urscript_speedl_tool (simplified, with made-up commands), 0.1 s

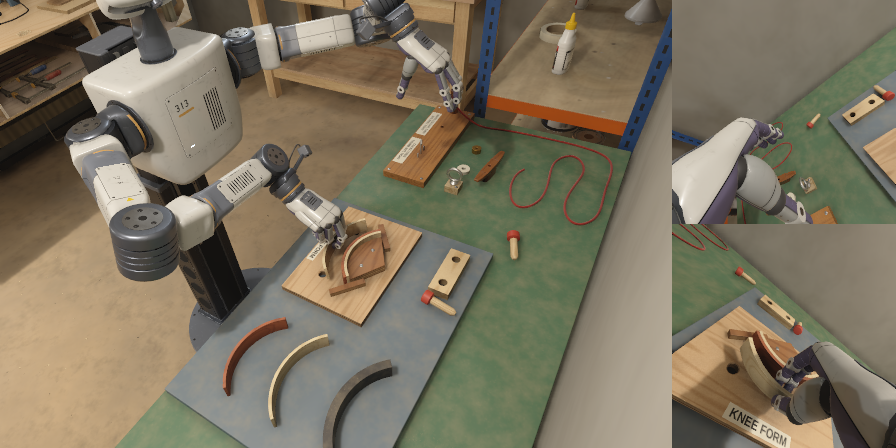R -82 765 721, 13 99 -9, 83 -16 -53, 4, tips 15 36 125, 24 55 125, 5 55 125, -10 43 56, -22 42 51. L 136 533 891, 0 100 0, -84 0 54, 96, tips 15 12 123, 21 -106 124, 4 -106 125, -13 -107 122, -28 -104 102. Base. Camera 831, -7 70 71, 99 10 0

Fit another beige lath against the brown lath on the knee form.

right: speedl(in_tool([0.001, 0.080, -0.003, -0.59, 0.04, 0.02]), a=5)
right: rq_move(226)
right: set_thumb([-0.001, -0.028, 0.002])
right: set_index([0.002, 0.023, 0.000])
right: set_middle([0.000, 0.026, 0.002])
right: set_ring([0.000, 0.000, 0.000])
right: set_little([0.000, 0.000, 0.000])
left: speedl(in_tool([0.000, 0.000, 0.000, 0.00, 0.00, 0.00]), a=5)
left: rq_move(0)
left: set_thumb([0.000, 0.000, 0.000])
left: set_index([0.000, 0.000, 0.000])
left: set_middle([0.000, 0.000, 0.000])
left: set_ring([0.000, 0.000, 0.000])
left: set_little([0.000, 0.000, 0.000])
set_base([0.000, 0.000, 0.00])
